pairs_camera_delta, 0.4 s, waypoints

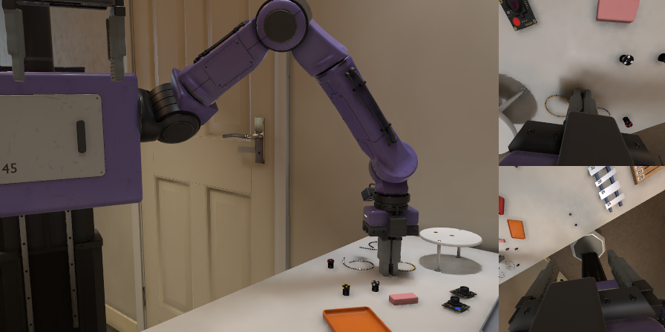R -205 -109 541, 1 99 15, -90 7 -43, 94. L 275 202 936, 1 99 15, -100 2 -5, 7. Base. Camera 1156, -1 -99 -15

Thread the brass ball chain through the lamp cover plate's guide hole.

R: position x=+0 y=+0 z=+0 | L: position x=+1 y=-9 z=+0 grip=-7 | base forward=+0 left=+0 turn_left=+0.0
